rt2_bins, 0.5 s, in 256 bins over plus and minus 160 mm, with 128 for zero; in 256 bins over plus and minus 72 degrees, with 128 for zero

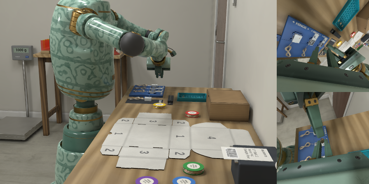R 388 -6 915, 0 70 -71, 100 1 0, 11. L 381 34 931, 1 -64 -77, 38 -71 60, 27. Base. Camera 517 -1730 1252, -13 96 -24, 99 13 0

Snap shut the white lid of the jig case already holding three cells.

0 128 128 128 128 128 128 236 131 123 132 123 104 103 192 128 128 128
